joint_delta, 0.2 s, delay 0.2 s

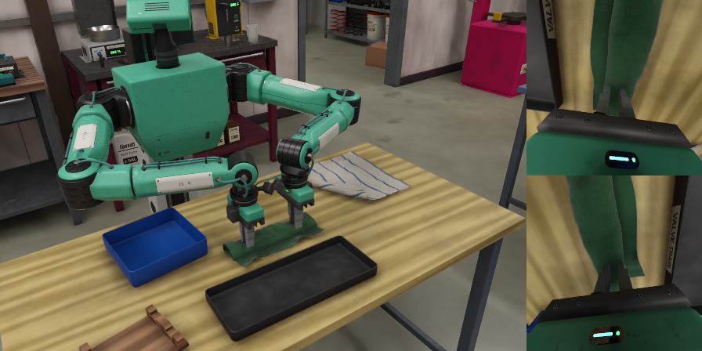R joints 86 22 -87 88 86 -91 -23, 622 -52 35, 0 0 -100, 100 -3 0, 15. L joints 85 27 -86 91 85 -91 -29, 626 97 35, 1 0 -100, -100 4 -1, 16. Torso joints 505. Base. Camera 1462 -489 736, -76 44 -48, 53 85 -4

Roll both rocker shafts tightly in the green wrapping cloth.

R495529490607498504579499 L490536496607496500571501 T504 B500500500
